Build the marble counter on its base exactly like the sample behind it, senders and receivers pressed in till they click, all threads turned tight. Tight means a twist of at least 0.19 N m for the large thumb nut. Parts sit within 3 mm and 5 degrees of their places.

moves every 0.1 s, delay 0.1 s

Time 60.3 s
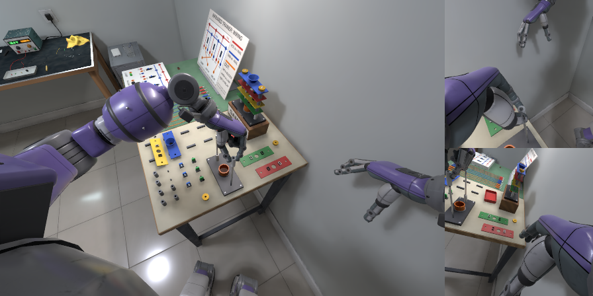C555 R581600286483599497486500599096t515488623i521606624m504606625r487607622e622526200 L508602313507590458401500485001t515465624i516442625m507455562r490457555e418573296

L500531499500501500500
L500536499
L500541500
L500540500e504509493
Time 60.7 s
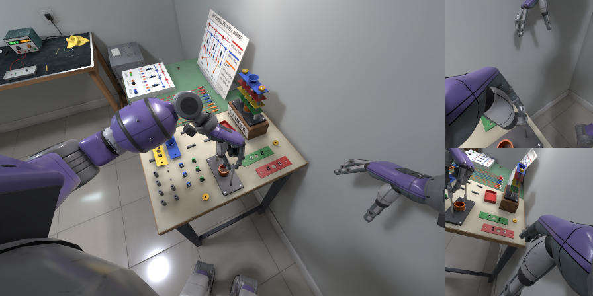C555 R581600286483599497486500599096t515488623i521606624m504606625r487607622e622526200 L508616313506590457401500486001t515465624i516442625m507455562r490457555e419578293

L500539500
L500537500
L500531500t503486495
L500525500501500501500
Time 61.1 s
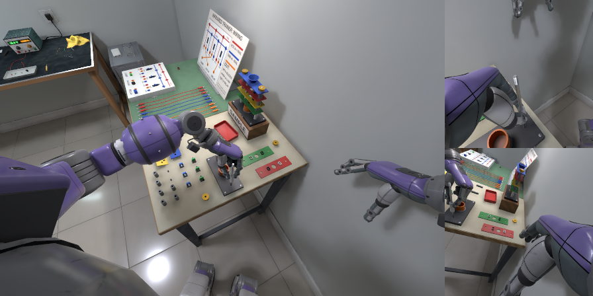C555 R581600286483599497486500599096t515488623i521606624m504606625r487607622e622526200 L508630313507590457401500486001t515465624i516442625m507455562r490457555e421581291

L500519500
L500514500
hold
L500502500
